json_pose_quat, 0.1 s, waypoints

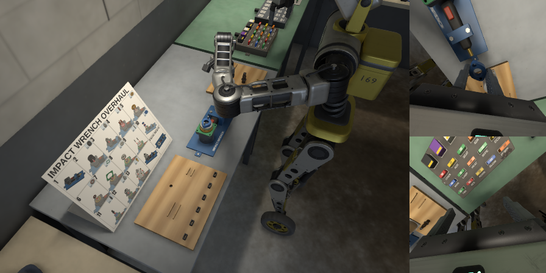R 330 -431 189, 0 0 -100, -50 -87 0, 110. L 429 102 141, 0 0 -100, 81 -59 0, 36. Base. Camera 131 927 911, 25 -56 -79, -91 -41 0
{"right": {"position": [0.330, -0.431, 0.189], "rotation": [0.002, -0.966, 0.259, -0.001], "gripper": 0.110}, "left": {"position": [0.429, 0.102, 0.141], "rotation": [0.001, 0.892, 0.451, 0.002], "gripper": 0.036}, "base": [0.000, 0.000, 0.000]}

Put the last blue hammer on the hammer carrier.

{"right": {"position": [0.329, -0.431, 0.189], "rotation": [0.001, -0.966, 0.259, -0.001]}, "left": {"position": [0.420, 0.197, 0.152], "rotation": [0.001, 0.890, 0.456, -0.001], "gripper": 0.028}}
